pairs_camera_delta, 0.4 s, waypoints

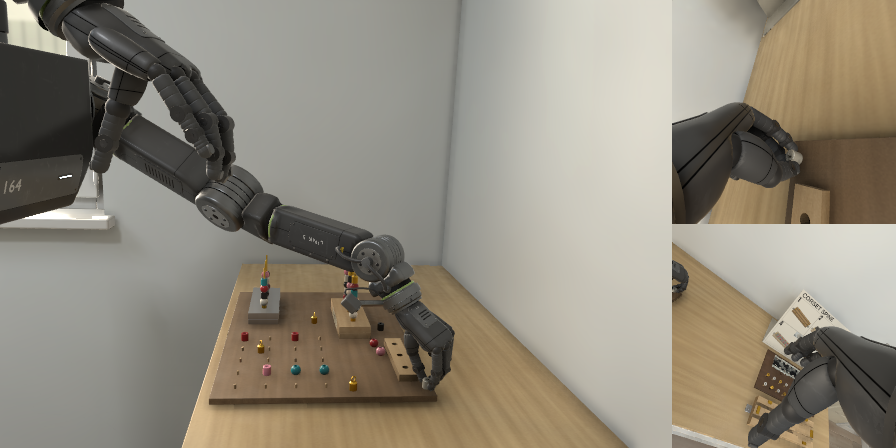R -138 -48 414, -4 98 20, 100 5 -8, 81, tips 13 -10 103, 18 89 104, 3 90 105, -11 90 102, -24 88 86. L 142 239 811, 9 94 32, -71 -16 69, 2, tips 13 -30 104, 20 -50 106, 5 -41 105, -9 -34 51, -18 -34 46. Base. Camera 416, 3 -98 -20

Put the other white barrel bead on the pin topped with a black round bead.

R: position x=+0 y=+0 z=+1 rotation rx=-0.1 ry=+0.0 rz=+0.0 thumb thumb_x=+0 thumb_y=+0 thumb_z=+0 | L: position x=-38 y=-72 z=+35 rotation rx=-0.7 ry=+3.2 rz=+1.4 grip=-2 thumb thumb_x=+1 thumb_y=-5 thumb_z=-2 index index_x=-1 index_y=+5 index_z=-1 middle middle_x=+0 middle_y=+0 middle_z=+0 ring ring_x=+0 ring_y=+0 ring_z=-1 little little_x=+0 little_y=+0 little_z=+0 | base forward=+0 left=+0 turn_left=+0.0
